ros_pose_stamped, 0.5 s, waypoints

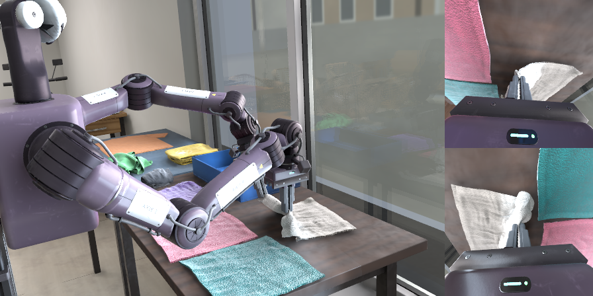R 624 -65 81, 1 7 -100, -100 0 -1, 4. L 635 78 75, 3 -36 -93, 100 6 0, 4. Base. Camera -3 -1002 544, 42 87 -25, 89 -45 -8
right_pose: {position: {x: 0.6244, y: -0.0645, z: 0.0806}, orientation: {x: -0.708, y: 0.706, z: 0.021, w: 0.027}}
right_gripper: {position: 0.0038}
left_pose: {position: {x: 0.6352, y: 0.0784, z: 0.0751}, orientation: {x: 0.673, y: 0.716, z: -0.126, w: 0.137}}
left_gripper: {position: 0.0037}
base: {forward: 0.0000, left: 0.0000, turn_left: 0.000}

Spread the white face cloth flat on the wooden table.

right_pose: {position: {x: 0.6021, y: -0.0748, z: 0.0590}, orientation: {x: -0.707, y: 0.707, z: 0.000, w: 0.001}}
right_gripper: {position: 0.0000}
left_pose: {position: {x: 0.6106, y: 0.0675, z: 0.0543}, orientation: {x: 0.697, y: 0.696, z: -0.124, w: 0.123}}
left_gripper: {position: 0.0019}
base: {forward: 0.0000, left: -0.0002, turn_left: 0.001}
